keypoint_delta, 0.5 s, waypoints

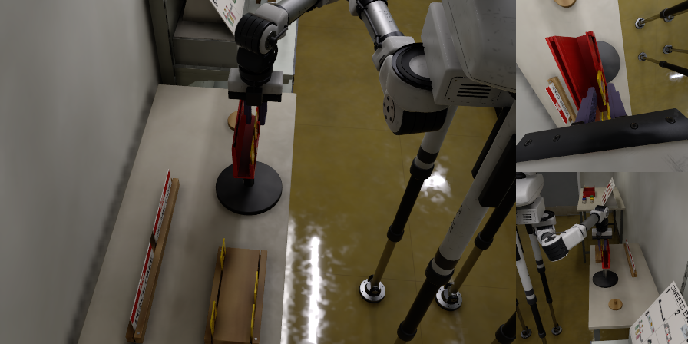R 2 841 855, 0 100 0, 100 0 -9, 20. Base. Camera 1845, 1 77 64, 100 -1 0

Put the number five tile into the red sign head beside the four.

R499459440500501499500501500
